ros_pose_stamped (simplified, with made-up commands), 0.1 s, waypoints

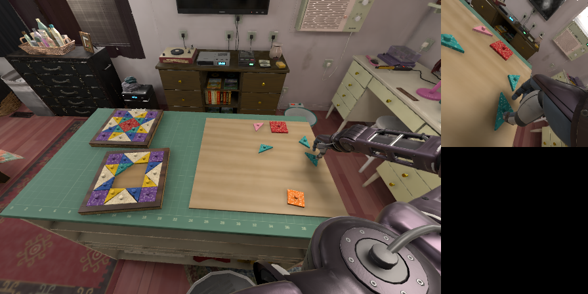R 327 -576 897, 0 1 -100, 84 -54 -1, 17, tips 13 19 105, 13 60 105, 5 36 62, -8 33 55, -18 33 50. Base. Head -28 48. Camera 114 -35 1418, 60 -31 -74, -47 -88 0
pose: {position: {x: 0.3274, y: -0.5760, z: 0.8965}, orientation: {x: -0.878, y: -0.479, z: 0.000, w: 0.004}}
gripper: {position: 0.0167}
thumb: {thumb_x: 0.0128, thumb_y: 0.0190, thumb_z: 0.1047}
index: {index_x: 0.0127, index_y: 0.0604, index_z: 0.1053}
middle: {middle_x: 0.0048, middle_y: 0.0363, middle_z: 0.0622}
ring: {ring_x: -0.0080, ring_y: 0.0335, ring_z: 0.0550}
little: {little_x: -0.0179, little_y: 0.0329, little_z: 0.0497}
base: {forward: 0.0000, left: 0.0000, turn_left: 0.000}
head: {pan: -0.487, tilt: 0.836}

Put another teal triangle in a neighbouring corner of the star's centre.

pose: {position: {x: 0.3272, y: -0.5762, z: 0.8939}, orientation: {x: -0.878, y: -0.479, z: -0.001, w: 0.001}}
gripper: {position: 0.0147}
thumb: {thumb_x: 0.0128, thumb_y: 0.0216, thumb_z: 0.1047}
index: {index_x: 0.0127, index_y: 0.0576, index_z: 0.1053}
middle: {middle_x: 0.0047, middle_y: 0.0364, middle_z: 0.0625}
ring: {ring_x: -0.0081, ring_y: 0.0336, ring_z: 0.0541}
little: {little_x: -0.0180, little_y: 0.0330, little_z: 0.0492}
base: {forward: 0.0002, left: 0.0003, turn_left: 0.000}
